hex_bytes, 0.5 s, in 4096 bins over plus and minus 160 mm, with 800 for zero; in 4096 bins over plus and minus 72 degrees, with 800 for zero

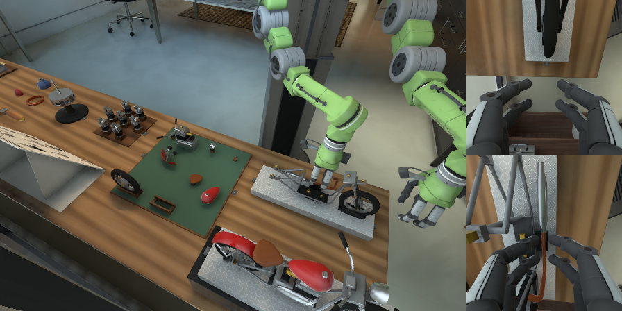R 290 623 448, -3 99 -11, 44 11 89, 13, tips 18 -14 147, 18 14 146, -18 15 147, -18 -15 147. L 483 557 306, 0 100 0, 43 0 90, 39, tips 19 27 147, 18 -28 146, -18 -27 147, -18 27 146. Base. Camera 689, 1 75 66, 100 -2 0

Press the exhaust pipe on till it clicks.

8077E47E777281D7F0E548008008008008008008008008008008008007FC7FA7FC800800800B16800800800800800800800800800800800800800800800
